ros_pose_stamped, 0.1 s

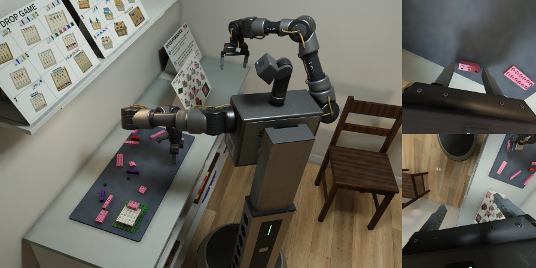R 453 60 1299, 0 0 -100, 0 100 0, 110. L 314 377 842, 0 0 -100, 97 -25 0, 62. Base. Camera -1102 649 2266, 73 -21 -66, -22 -97 6
right_pose: {position: {x: 0.4529, y: 0.0602, z: 1.2985}, orientation: {x: 0.000, y: -1.000, z: 0.000, w: 0.000}}
right_gripper: {position: 0.1100}
left_pose: {position: {x: 0.3140, y: 0.3765, z: 0.8424}, orientation: {x: 0.792, y: 0.611, z: -0.002, w: 0.000}}
left_gripper: {position: 0.0616}
base: {forward: 0.0000, left: 0.0000, turn_left: 0.000}

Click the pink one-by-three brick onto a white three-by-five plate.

right_pose: {position: {x: 0.4529, y: 0.0607, z: 1.2985}, orientation: {x: 0.000, y: -1.000, z: 0.000, w: 0.000}}
left_pose: {position: {x: 0.3133, y: 0.3773, z: 0.8307}, orientation: {x: 0.792, y: 0.610, z: -0.001, w: 0.001}}
